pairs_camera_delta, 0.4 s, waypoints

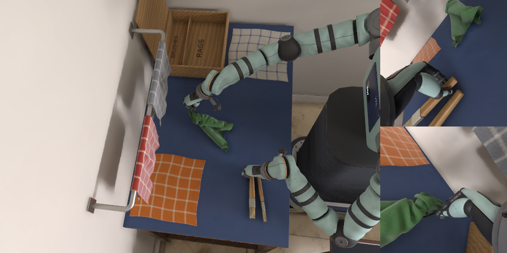R 12 -73 1435, 9 38 92, -99 8 6, 0, tips 9 41 104, 17 33 101, 1 48 108. L 237 187 1355, 9 40 91, 99 8 -13, 10, tips 13 -28 105, 16 -50 105, 5 -50 106. Base. Camera 1364, -9 -38 -92

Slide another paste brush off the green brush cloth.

R: position x=+0 y=+0 z=+0 thumb thumb_x=+8 thumb_y=+29 thumb_z=-16 index index_x=-2 index_y=-11 index_z=-7 middle middle_x=+3 middle_y=-17 middle_z=-10 | L: position x=+1 y=+4 z=+8 rotation rx=+3.8 ry=+0.0 rz=-1.0 grip=-10 thumb thumb_x=+3 thumb_y=-31 thumb_z=-15 index index_x=+1 index_y=+20 index_z=-9 middle middle_x=+0 middle_y=+9 middle_z=-4 | base forward=+0 left=+0 turn_left=+0.0
